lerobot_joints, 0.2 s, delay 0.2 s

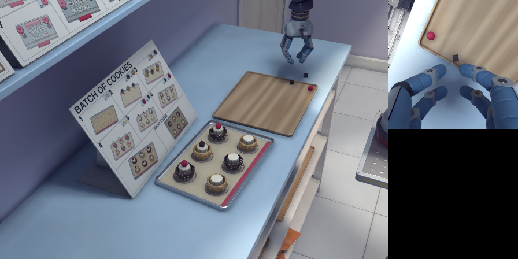R joints 24 17 119 1 44 -57, 704 -185 968, 1 0 -100, 84 54 1, 18, tips 18 -17 147, 18 17 147, -18 17 147, -18 -17 147. Torso joints 385. Camera 328 1240 1743, 39 -69 -60, -88 -46 -5
{"j1.pos": 24.4, "j2.pos": 16.6, "j3.pos": 119.0, "j4.pos": 0.5, "j5.pos": 44.3, "j6.pos": -57.4, "grip.pos": 14, "thumb_x.pos": 18.4, "thumb_y.pos": -16.9, "thumb_z.pos": 146.7, "index_x.pos": 18.4, "index_y.pos": 16.7, "index_z.pos": 146.8, "middle_x.pos": -18.4, "middle_y.pos": 16.9, "middle_z.pos": 146.8, "ring_x.pos": -18.4, "ring_y.pos": -16.8, "ring_z.pos": 146.6, "t1.pos": 384.7}

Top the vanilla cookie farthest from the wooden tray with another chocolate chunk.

{"j1.pos": 33.4, "j2.pos": 20.8, "j3.pos": 117.8, "j4.pos": 0.0, "j5.pos": 41.2, "j6.pos": -66.0, "grip.pos": 14, "thumb_x.pos": 18.4, "thumb_y.pos": -17.2, "thumb_z.pos": 146.4, "index_x.pos": 18.4, "index_y.pos": 16.4, "index_z.pos": 146.6, "middle_x.pos": -18.4, "middle_y.pos": 16.5, "middle_z.pos": 146.3, "ring_x.pos": -18.4, "ring_y.pos": -17.1, "ring_z.pos": 146.8, "t1.pos": 384.7}
